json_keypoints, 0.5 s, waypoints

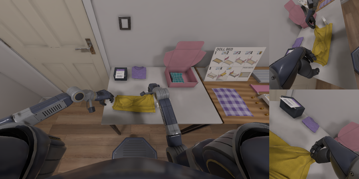R 502 -127 846, 10 0 -99, 99 5 10, 0, tips 17 43 123, 24 56 125, 5 50 123, -10 43 56, -22 42 51. L 395 190 882, 0 0 -100, -57 82 0, 29, tips 14 -25 125, 21 -69 125, 4 -69 125, -13 -70 122, -28 -72 109. Base. Head 0 56. Camera 104 1 1486, 56 0 -83, 0 -100 0
{"right": {"points": [489.5, -127.8, 965.6, 491.9, -127.8, 845.2, 511.8, -126.7, 847.3], "thumb": [16.6, 43.1, 123.3], "index": [23.8, 55.7, 125.3], "middle": [5.2, 49.7, 122.7], "ring": [-9.8, 43.1, 56.0], "little": [-22.0, 41.8, 50.9]}, "left": {"points": [394.7, 189.7, 1002.4, 380.7, 209.7, 882.4, 408.8, 169.3, 882.5], "thumb": [14.4, -24.7, 124.6], "index": [21.1, -68.9, 125.1], "middle": [3.6, -69.0, 125.1], "ring": [-12.8, -69.7, 121.9], "little": [-27.8, -72.0, 109.4]}, "base": [0.0, 0.0, 0.000], "head": [0.000, 0.978]}

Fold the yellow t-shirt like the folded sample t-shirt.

{"right": {"points": [450.2, -132.1, 962.0, 464.6, -130.7, 842.5, 484.1, -128.9, 846.5], "thumb": [16.6, 53.1, 119.2], "index": [22.2, 48.5, 122.6], "middle": [6.2, 48.7, 122.7], "ring": [-9.9, 43.4, 55.9], "little": [-21.7, 41.8, 50.9]}, "left": {"points": [394.8, 189.7, 1002.4, 380.8, 209.7, 882.4, 408.9, 169.4, 882.5], "thumb": [14.6, -25.3, 124.7], "index": [21.0, -68.5, 125.1], "ring": [-12.7, -69.3, 121.9], "little": [-27.8, -71.3, 109.4]}, "base": [0.0, -0.1, 0.000]}
